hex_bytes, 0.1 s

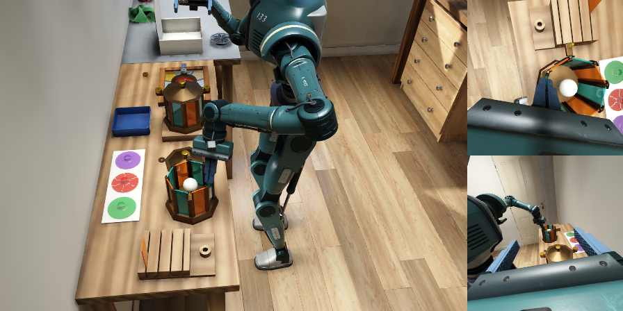R -147 645 1457, 3 7 -100, -100 -8 -3, 110. L -69 893 847, -12 92 -37, -96 0 29, 2. Base. Camera 1033, 0 69 73, 100 0 0

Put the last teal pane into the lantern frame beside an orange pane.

8008008008008008000007E6800835800800800F6D800800800
